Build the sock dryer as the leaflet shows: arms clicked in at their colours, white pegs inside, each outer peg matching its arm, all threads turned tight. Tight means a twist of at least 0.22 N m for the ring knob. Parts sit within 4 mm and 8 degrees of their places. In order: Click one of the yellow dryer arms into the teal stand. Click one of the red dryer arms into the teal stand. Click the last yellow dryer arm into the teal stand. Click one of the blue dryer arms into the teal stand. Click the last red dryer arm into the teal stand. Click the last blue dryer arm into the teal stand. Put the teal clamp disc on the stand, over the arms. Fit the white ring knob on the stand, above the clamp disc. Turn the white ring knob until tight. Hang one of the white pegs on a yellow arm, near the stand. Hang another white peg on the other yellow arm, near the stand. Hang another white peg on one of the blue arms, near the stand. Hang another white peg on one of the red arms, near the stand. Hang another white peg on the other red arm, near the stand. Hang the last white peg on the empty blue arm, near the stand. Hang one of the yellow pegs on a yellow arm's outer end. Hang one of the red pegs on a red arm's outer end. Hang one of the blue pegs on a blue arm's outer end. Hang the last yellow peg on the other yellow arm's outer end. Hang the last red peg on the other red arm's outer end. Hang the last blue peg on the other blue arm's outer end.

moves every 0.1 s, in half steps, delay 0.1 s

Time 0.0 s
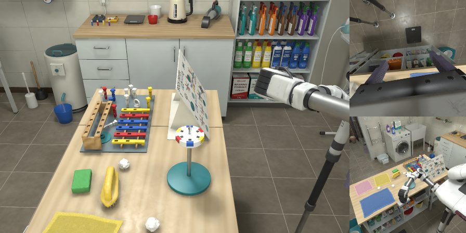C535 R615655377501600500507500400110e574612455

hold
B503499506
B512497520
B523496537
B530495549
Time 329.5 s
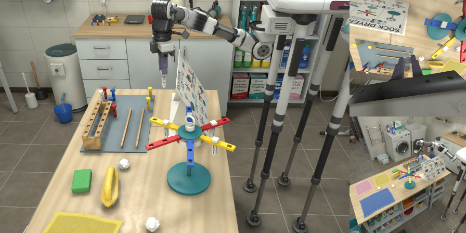C535 R491632516500600500535500406019e524606595

B500506503
B501513506
B500523510
B499530513
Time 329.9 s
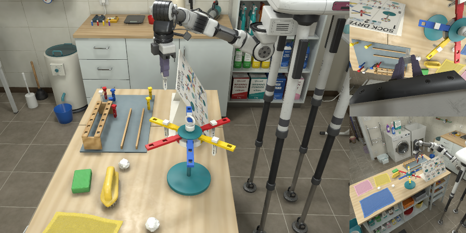C535 R492632510500600499537499407019e525606589

B499533514
B499531513
B499525511
B499517507
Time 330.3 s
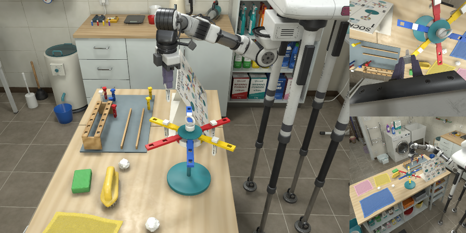C535 R495632488500600500541500409019e525606570

B500508503
B503506503
B508512507
B513523512
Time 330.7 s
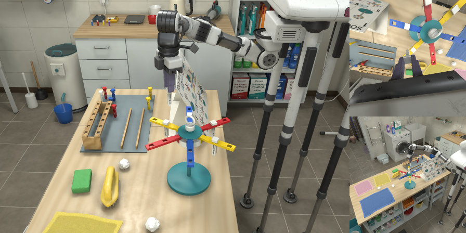C535 R496632482500600500542500409019e525606562

B516531516
B517534517
B517531515
B514525512
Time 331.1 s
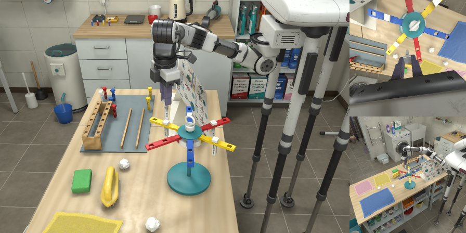C535 R493633461500600500546500411019e519607544

B509517509
hold
hold
hold
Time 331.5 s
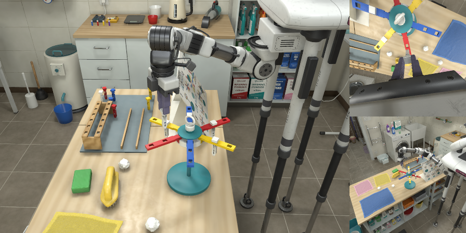C535 R492633451500600500548500412019e516606532

hold
hold
hold
hold
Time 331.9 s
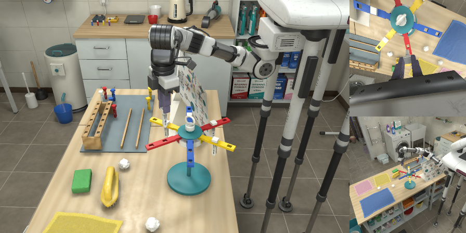C535 R493632452500600500548500412019e516606533

hold
hold
R500510498
R500520498
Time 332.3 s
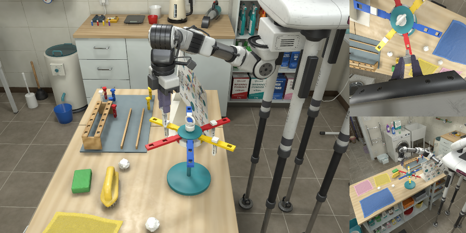C535 R493633452500600500548500412019e516606533

R500538498
R500552496
R500546496
R500530498
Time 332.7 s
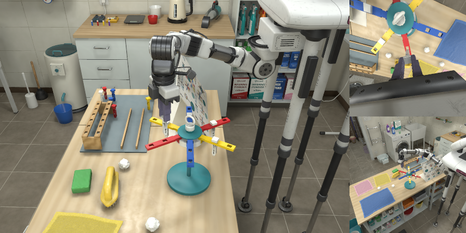C535 R493640451500600500548500412019e514610535

R500514500
hold
R500500500
hold
R500500500
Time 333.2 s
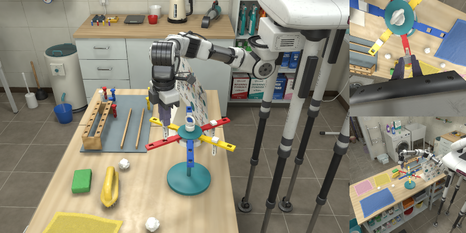C535 R493644451500600500548500412019e513612535

R500506502
R498514504
R498522502
R498526500
R500534500
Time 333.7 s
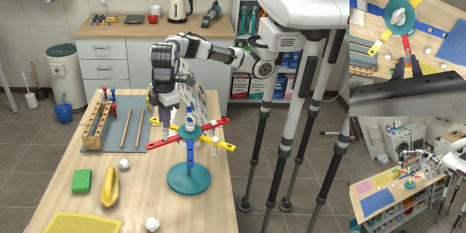C535 R492647452500600500548500412019e512613536

R500544500
R500550500
R500550500
R500540500
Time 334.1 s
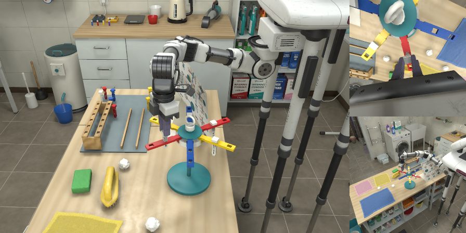C535 R492656452500600500548500412019e510618538

R500526500498500500500
R500512500
hold
hold
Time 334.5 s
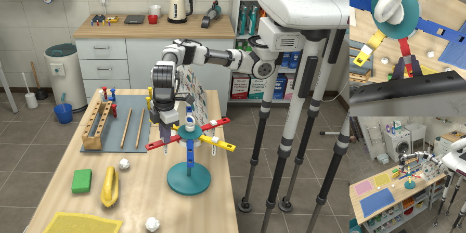C535 R492662452500600499548499412019e509621539

R500502500500500500511
hold
hold
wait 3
R500492500
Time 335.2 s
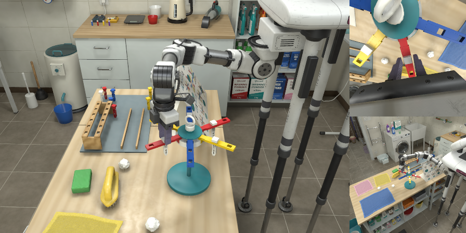C535 R492662452500600499548499412030e509621540

R500478500
R500454500
R500428500
R502410500
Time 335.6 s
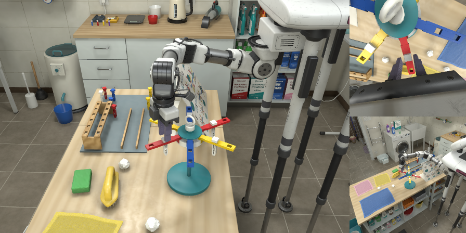C535 R492657452500600499548499412030e510618539

R502406500
R500420500
R500446500
R500472500
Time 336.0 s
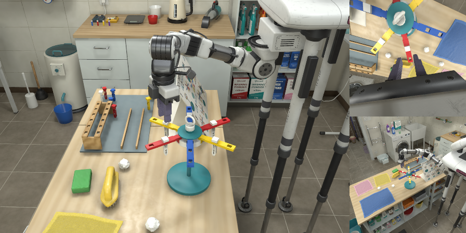C535 R492638452500600499548499412030e514609535

R500490500
hold
R500500500
hold
B498497501
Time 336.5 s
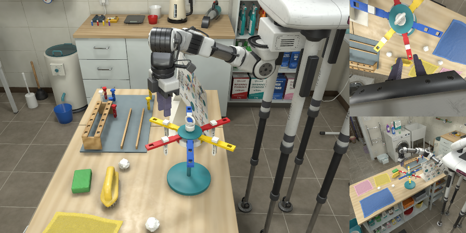C535 R492635452500600499548499412030e515608534

B494490503
B488481507
R502496504500500500500 B482473510
B479468511
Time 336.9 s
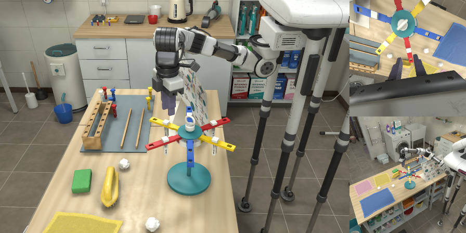C535 R497635455500600499549499413030e518608537

B480468510
B483473509
B488481507
B494490504
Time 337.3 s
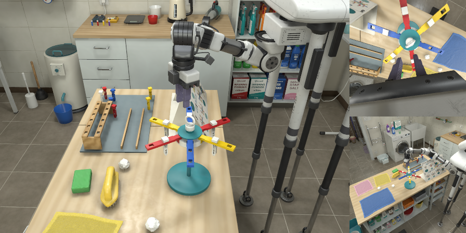C535 R508634464500600499552499414030e526608546

B498497502
B500497501
B499492502
B498487504
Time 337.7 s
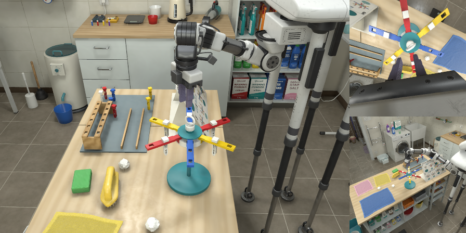C535 R510635465500600500552500415030e528608548

R500498504 B497482505
B497478506
B496475507
B496472508
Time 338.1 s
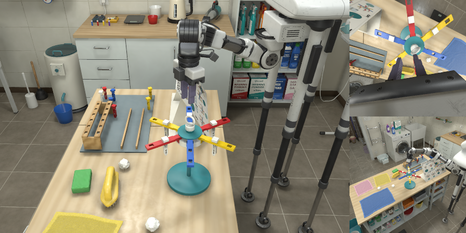C535 R512635471500600499554500416030e529608553

B496469509
B495466510
B495463511
B494461512
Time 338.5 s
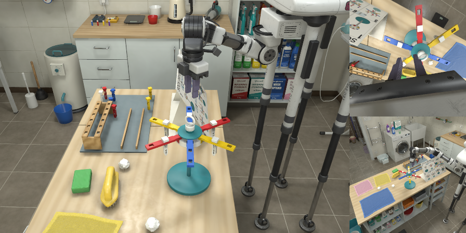C535 R516635480500600499556500417030e530608563

B494459512
B494458512
B494457513
B494456513
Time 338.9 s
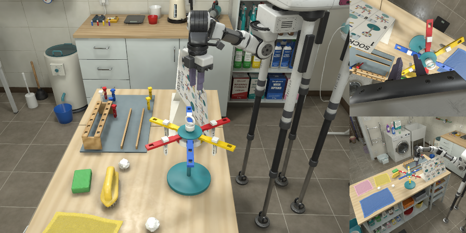C535 R520635493500600499559500419030e532608576

B494456513
B494456513
B494457513
B494458512
